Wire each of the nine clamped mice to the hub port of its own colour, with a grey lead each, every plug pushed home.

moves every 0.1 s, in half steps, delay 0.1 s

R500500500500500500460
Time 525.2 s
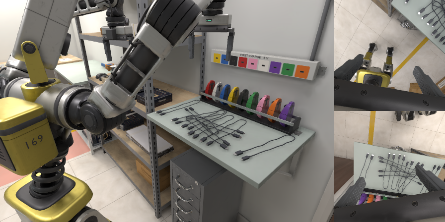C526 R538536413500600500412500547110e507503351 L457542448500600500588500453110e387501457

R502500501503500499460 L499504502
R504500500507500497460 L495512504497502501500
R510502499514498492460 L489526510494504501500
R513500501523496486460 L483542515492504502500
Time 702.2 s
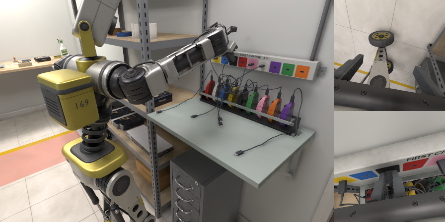C526 R590559518556571543561500421015e543526426 L390727500510592463580515558110e376605510

hold
R515500512504500495500
R510500508503500497500
R505500504503500499500
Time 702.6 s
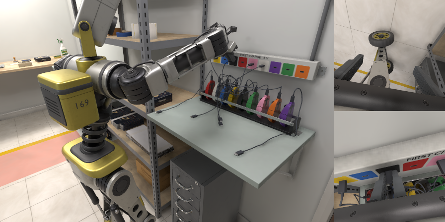C526 R590559518556571543561500421015e544525425 L390727500509592463580515558110e376605510

R500500500502500501511
hold
hold
hold
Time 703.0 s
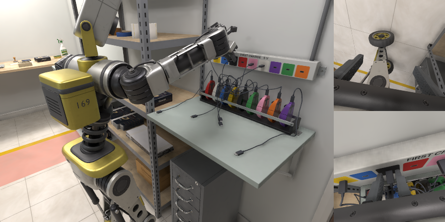C526 R590559518555571543561500421026e544525424 L390727500509592463580515558110e376605510

hold
hold
R481482487
R462466471501504504500
R439466452508520520500e504466455
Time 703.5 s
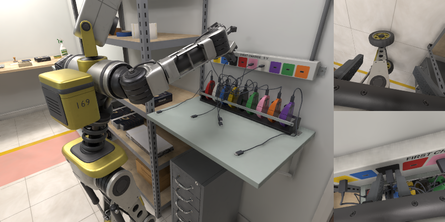C526 R586555515555571543560501420026e545523421 L390727500509592462580515558110e376605510

R421482442514536537500e504470453
R422498444516548549500e505482463
R432510452516556555500e504492478
R438516458514562554500e502496488
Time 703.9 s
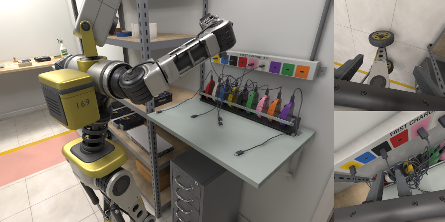C526 R572553505545581537533523408026e546518412 L390727500509592463580515558110e376605510

R440518459511564553500e502500490
R441518457507566551500e502500490
R441518457502568548500e502500490
R442518460499570544500e503500492
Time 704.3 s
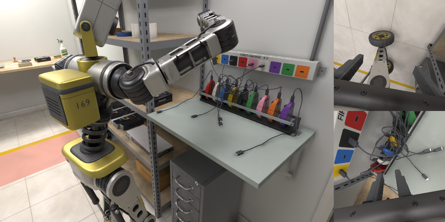C526 R559557495526593526475532409026e546518410 L390727500509592462580515558110e376605510

R442522460495570543500e503502492
R444528461491572542500e503504491
R447534464488572538500e505508493
R452544468483574534500e505510498
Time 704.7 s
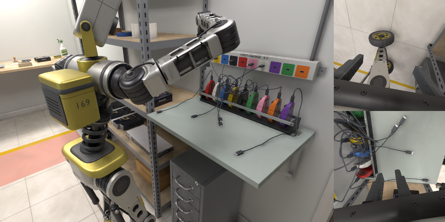C526 R546563486503599511420509441026e547519408 L390727500509592462580515558110e376605510

R459554472479574533500
R467562479476572530500
R476568485473572526500
R482568491470572525500
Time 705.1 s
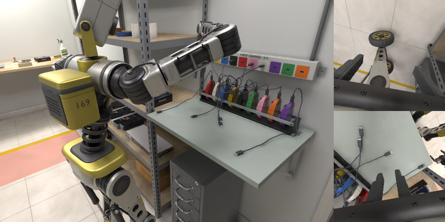C526 R539575481485599499402485486026e549524410 L390727500509592463580515558110e376605510

R486570493465572521500e501524528
R488572493462570518500
R491572497458568517500
R492572497454566515500
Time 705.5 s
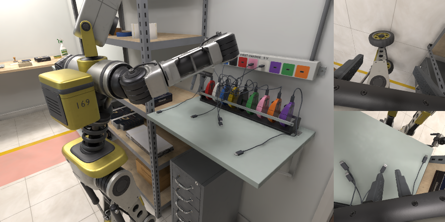C526 R535592479463591483417476550026e549531417 L390727500509592463580515558110e376605510

R497574501454564511500
R507582509452558508500
R518588519456548505500
R525574524471530502500
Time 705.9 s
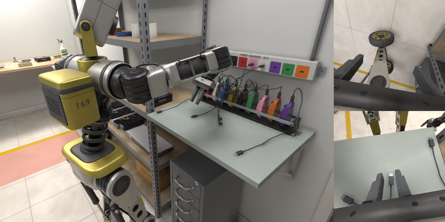C526 R536608480449581473445493583026e545545431 L390727500509592463580515558110e376605510

R526548522489512500500
R519524513498504499500
hold
hold
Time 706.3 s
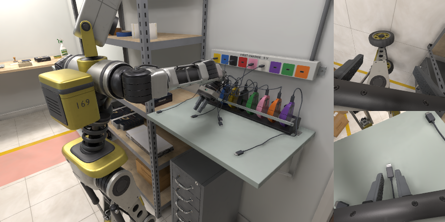C526 R540617484445578471454500589026e540554438 L390727500509592463580515558110e376605510

hold
R492512497
R486526493503502499500
R484532490
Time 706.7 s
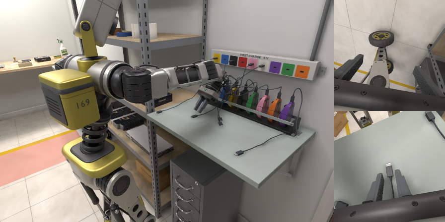C526 R539620484445579472454500589026e541554436 L390727500509592462580515558110e376605510

R488526491500502500500
R491516497
hold
hold
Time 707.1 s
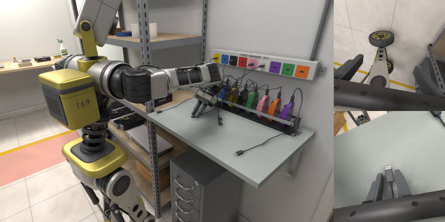C526 R537623482445579472455500589026e542555435 L390727500509592463580515558110e376605510

R500502500500500500474
hold
hold
hold
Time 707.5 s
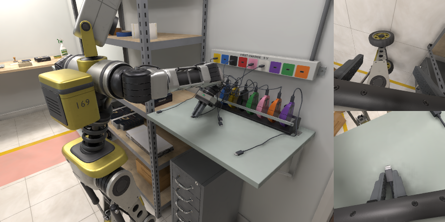C526 R537623482445579472455500589015e542555435 L390727500509592463580515558110e376605510

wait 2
R490476492
R479448486504496499500
R482420491520478499500
R487406500536460496500e519432458
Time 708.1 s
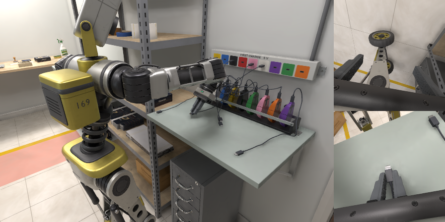C526 R534610481449582475445492583015e546547428 L390727500509592462580515558110e376605510

R495412507544446495500e512434462
R500426511547440494500
R503432514546436491500
R505434515543432486500
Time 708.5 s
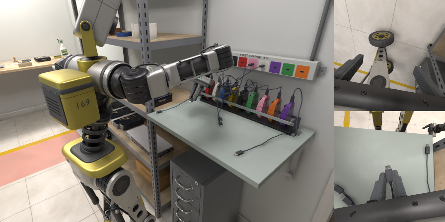C526 R534596483462591484417474549015e549535420 L390727500509592463580515558110e376605510

R507434515540432485500
R508436518536430483500e495464483
R510438519532428482500e493464489
R511438521529428479500e493470491
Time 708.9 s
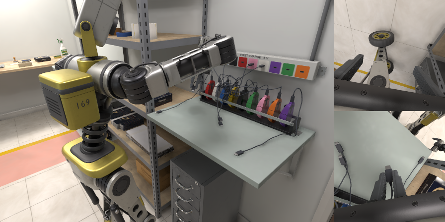C526 R535581487480598495402480492015e548528417 L390727500509592463580515558110e376605510

R516440525526428475500e492476499
R522444527522428474500e491478501
R531450532518428473500e490480505
R535458538517426470500e490484509
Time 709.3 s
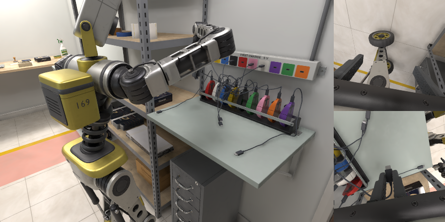C526 R540569493498600507420503440015e546523417 L390727500509592463580515558110e376605510

R540466542512426466500e490490516
R544472542509428465500e491492514
R548480543505428463500e491494514
R550484544502428460500e493496514
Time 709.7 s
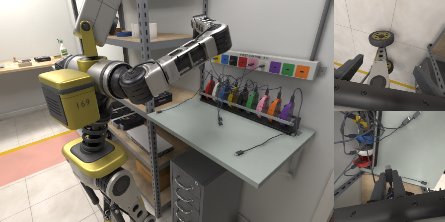C526 R550563502517597519467523409015e544521420 L390727500509592462580515558110e376605510

R549486546499430457500e493498514
R551486546497432456500e493500514
R552488544491432454500e492502516
R554490545487434453500e493504519
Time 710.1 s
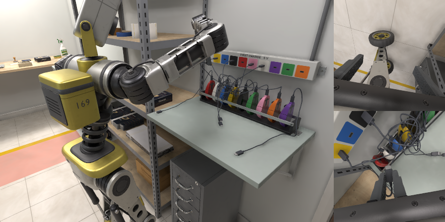C526 R562559513537587531532519407015e542521424 L390727500509592463580515558110e376605510

R561492554487440455500e489510530
R570496559487450459500e484514539
R563502550491470473500
R548504539496488488500
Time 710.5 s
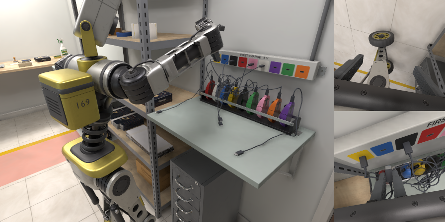C526 R576559524548580537560500420015e538524432 L390727500509592463580515558110e376605510

R527504520
hold
hold
hold
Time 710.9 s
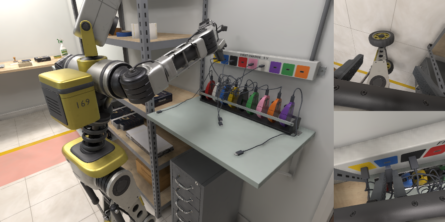C526 R578559526548579537561500421015e537525436 L390727500509592463580515558110e376605510

hold
R503500503
R508500507502498501500
R508500507
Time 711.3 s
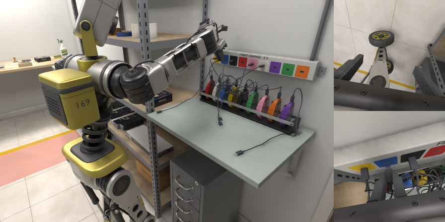C526 R579559527548579538562501421015e536526437 L390727500509592462580515558110e376605510

R508500507
R508500507
R506500506
hold
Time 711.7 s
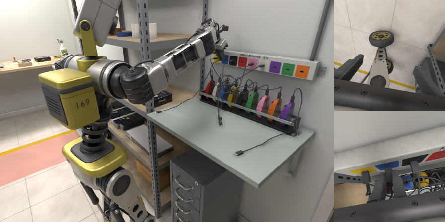C526 R580559528547580538562501421015e535527439 L390727500509592463580515558110e376605510

R506500502501500498500
hold
hold
R512500509
R519500513503500497500
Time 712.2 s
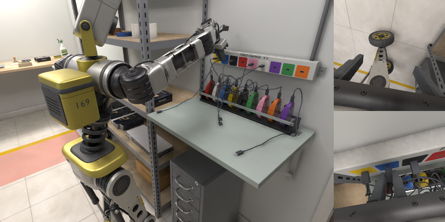C526 R580559528547580537562500421015e534527440 L390727500509592463580515558110e376605510

R518500515504500495500
R518500515505500493500
R519500513
R520500516
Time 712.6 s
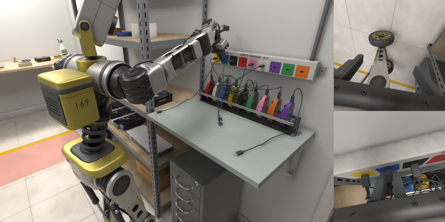C526 R581559529548579537562500421015e533528441 L390727500509592463580515558110e376605510

hold
hold
R515500512506500496500
R510500508505500498500
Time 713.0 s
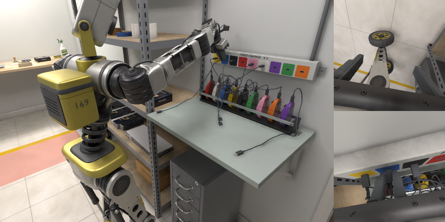C526 R581559529548579537562500421015e533528442 L390727500509592463580515558110e376605510

R503500503503500499500
R500500500503500499511
R498500499
R498500499500500500500
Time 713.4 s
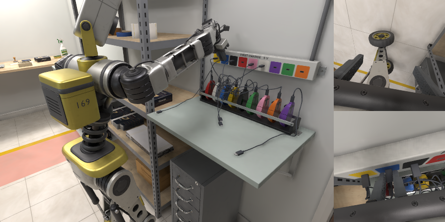C526 R581559529548579538562500421026e535528440 L390727500509592463580515558110e376605510

hold
hold
hold
R486478486502502501506
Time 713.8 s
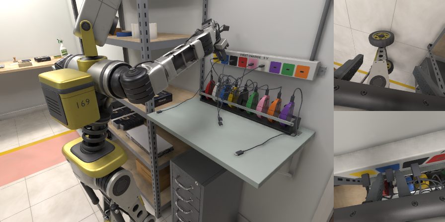C526 R581559528548579538561500421028e535528440 L390727500509592462580515558110e376605510

R469460469503506503500
R450462444509528512500e520456444
R442480426517554523500e521458437
R449496428521570529500
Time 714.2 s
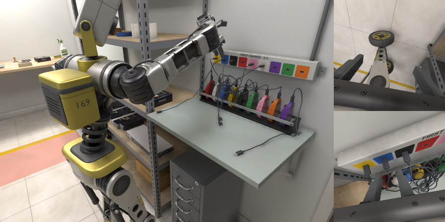C526 R571552518549581533543511410032e539519428 L390727500509592462580515558110e376605510

R461508439523576530500
R466514447523578525500
R468514448523580523500e504490482
R468514448524580522500e503490486
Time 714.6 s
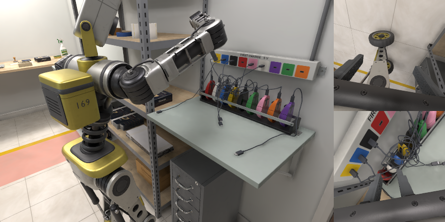C526 R563554505548585520484531406032e541517423 L390727500509592463580515558110e376605510

R468516448523582519500e503494486
R468516448522582515500e503494486
R468514448521582512500e503494486
R468514448522584510500e502496488
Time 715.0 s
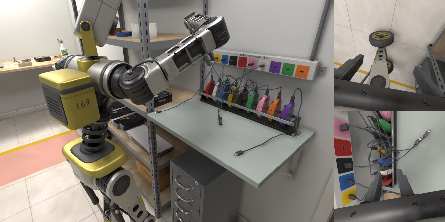C526 R556558492546589505426541446032e542516419 L390727500509592463580515558110e376605510

R470516449521584506500e502496488
R472520449520584503500e505498487
R475524451521584501500e505500487
R480532450520584497500
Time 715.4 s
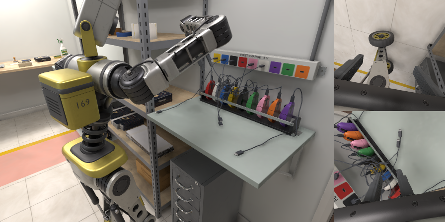C526 R550563481543590491410544507032e543515416 L390727500509592462580515558110e376605510

R484536451519584494500e506504489
R490542456518584492500e498492493
R497548463519584490500e497494497
R502552467518584485500e503508503
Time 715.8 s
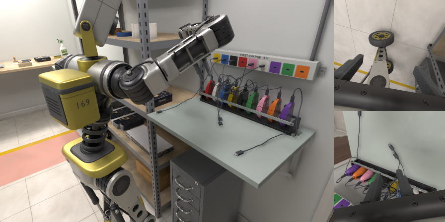C526 R548573472539589477437544564032e543515414 L390727500509592462580515558110e376605510

R506554470517582483500e506516506
R510554474516582480500e506518513
R513554477515582478500e505520515
R515556478513580475500e505522517
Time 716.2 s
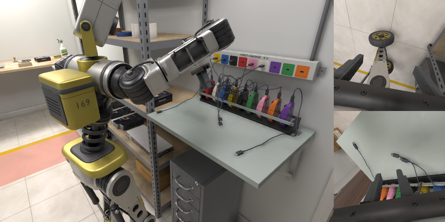C526 R550583467535587466486541590032e544519417 L390727500509592463580515558110e376605510

R515556478512580472500e505524517
R515554478512580468500e507530515
R515556478510578465500
R518556481509576463500
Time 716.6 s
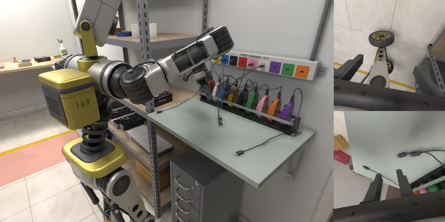C526 R554597461530582451555527579032e546525420 L390727500509592463580515558110e376605510

R521558482510576461500
R533568486508572460500
R543576492505564463500
R545566504503540475500
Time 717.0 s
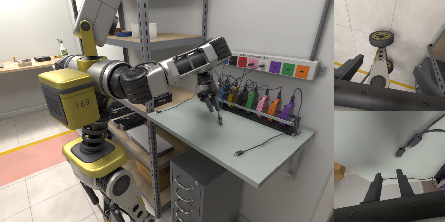C526 R562612459524577441591503542032e546535426 L390727500509592463580515558110e376605510

R542548509502518488500
R523524506
R508508503
hold
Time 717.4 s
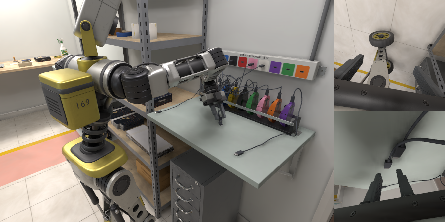C526 R566617460524577440593500538032e545541429 L390727500509592463580515558110e376605510

hold
R500512500500504500500
R501526498500506500500
R501532498500504500500e497518509
R501526498e497512509
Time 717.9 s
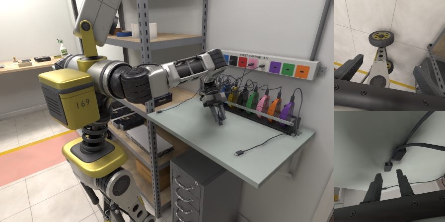C526 R566621460522577440594500535032e545544431 L390727500509592462580515558110e376605510

R499516497
hold
hold
R500502500500500500468
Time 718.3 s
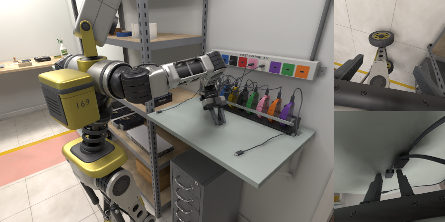C526 R566623460522576440594500535032e545545431 L390727500509592463580515558110e376605510

hold
hold
hold
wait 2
R503474497
